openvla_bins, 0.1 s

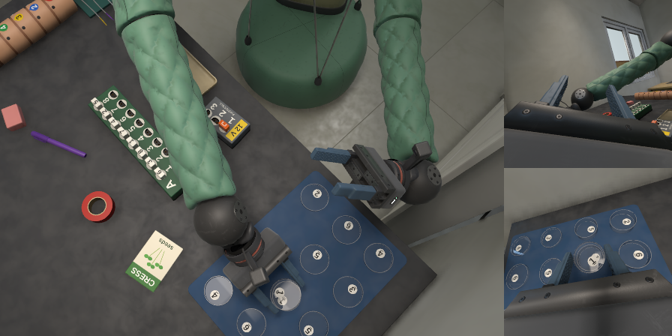R 61 231 809, 54 71 45, -72 66 -19, 58. L 125 5 705, -86 -9 -51, -32 -68 66, 72. Camera 881, 0 -31 -95

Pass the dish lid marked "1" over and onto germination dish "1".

128 129 130 128 128 128 127 128 128 128 128 128 128 166
